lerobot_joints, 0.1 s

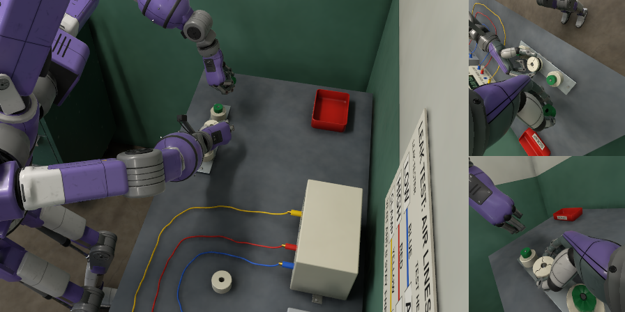R joints 112 -16 -132 69 165 15 9, 458 319 851, -28 71 -65, 93 37 0, 43, tips 15 17 124, 24 75 125, 6 76 125, -10 40 60. L joints -11 110 14 99 -75 38 79, 503 458 927, 56 45 -70, 8 80 59, 21, tips 15 -28 124, 24 -64 125, 6 -64 125, -10 -43 56. Torso joints 423. Base. Camera 590 -684 1937, -4 64 -77, 100 7 0
{"right_j1.pos": 112.2, "right_j2.pos": -15.7, "right_j3.pos": -131.7, "right_j4.pos": 69.0, "right_j5.pos": 165.0, "right_j6.pos": 14.9, "right_j7.pos": 8.6, "right_grip.pos": 45, "right_thumb_x.pos": 15.2, "right_thumb_y.pos": 17.4, "right_thumb_z.pos": 124.1, "right_index_x.pos": 23.8, "right_index_y.pos": 75.4, "right_index_z.pos": 125.2, "right_middle_x.pos": 6.3, "right_middle_y.pos": 75.9, "right_middle_z.pos": 124.7, "right_ring_x.pos": -10.0, "right_ring_y.pos": 40.4, "right_ring_z.pos": 60.5, "left_j1.pos": -11.2, "left_j2.pos": 109.6, "left_j3.pos": 13.6, "left_j4.pos": 98.7, "left_j5.pos": -75.4, "left_j6.pos": 38.2, "left_j7.pos": 79.1, "left_grip.pos": 22, "left_thumb_x.pos": 15.4, "left_thumb_y.pos": -28.4, "left_thumb_z.pos": 124.0, "left_index_x.pos": 24.2, "left_index_y.pos": -64.0, "left_index_z.pos": 125.3, "left_middle_x.pos": 6.0, "left_middle_y.pos": -64.3, "left_middle_z.pos": 124.7, "left_ring_x.pos": -9.8, "left_ring_y.pos": -42.9, "left_ring_z.pos": 55.7, "t1.pos": 423.2, "forward.pos": 0.0, "left.pos": 0.0, "turn_left.pos": 0.0}

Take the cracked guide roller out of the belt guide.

{"right_j1.pos": 118.7, "right_j2.pos": -15.9, "right_j3.pos": -133.2, "right_j4.pos": 73.2, "right_j5.pos": 165.2, "right_j6.pos": 15.3, "right_j7.pos": 14.1, "right_grip.pos": 30, "right_thumb_x.pos": 17.1, "right_thumb_y.pos": 39.1, "right_thumb_z.pos": 119.2, "right_index_x.pos": 22.6, "right_index_y.pos": 63.6, "right_index_z.pos": 123.1, "right_middle_x.pos": 6.1, "right_middle_y.pos": 65.1, "right_middle_z.pos": 121.8, "right_ring_x.pos": -10.0, "right_ring_y.pos": 41.4, "right_ring_z.pos": 57.5, "left_j1.pos": -11.2, "left_j2.pos": 109.6, "left_j3.pos": 13.5, "left_j4.pos": 98.8, "left_j5.pos": -75.4, "left_j6.pos": 38.2, "left_j7.pos": 79.2, "left_grip.pos": 6, "left_thumb_x.pos": 18.3, "left_thumb_y.pos": -55.5, "left_thumb_z.pos": 114.2, "left_index_x.pos": 21.5, "left_index_y.pos": -49.0, "left_index_z.pos": 120.3, "left_middle_x.pos": 5.7, "left_middle_y.pos": -52.3, "left_middle_z.pos": 119.8, "left_ring_x.pos": -9.8, "left_ring_y.pos": -42.9, "left_ring_z.pos": 55.6, "t1.pos": 423.3, "forward.pos": -0.1, "left.pos": 0.1, "turn_left.pos": 0.0}
